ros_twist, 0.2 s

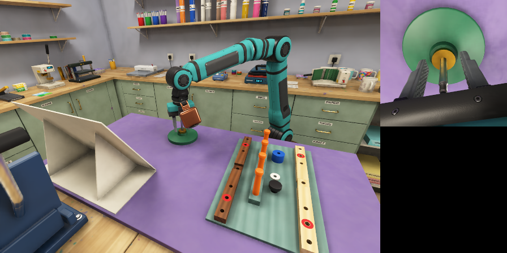R 711 -331 50, 0 -1 -100, -74 67 0, 50. Camera 1284 119 440, -72 -51 -47, -56 83 -5

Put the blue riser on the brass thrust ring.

twist: {linear: {x: -0.003, y: 0.002, z: 0.189}, angular: {x: 0.01, y: 0.01, z: 0.11}}
gripper: {position: 0.050}
